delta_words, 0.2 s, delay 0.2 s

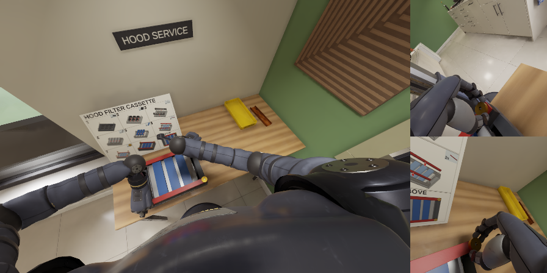R -78 659 353, -1 100 0, 38 0 93, 21, tips 14 28 125, 23 65 125, 6 63 125, -10 42 59, -22 41 53. L -260 659 66, 0 100 0, -5 0 100, 20, tips 17 -28 124, 24 -62 126, 6 -64 125, -10 -42 58, -22 -41 53. Base. Head -18 58. Camera 745, 0 85 53, 100 0 0

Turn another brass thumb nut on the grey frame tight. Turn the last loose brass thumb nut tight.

R left 1 down 1 ccw 3 open 2t500498500i500502500m500502500r500500500l500500500 L right 2 down 1 ccw 3 open 2t500502500i500498500m500498500r500500500l500500500 B500500500 E499500
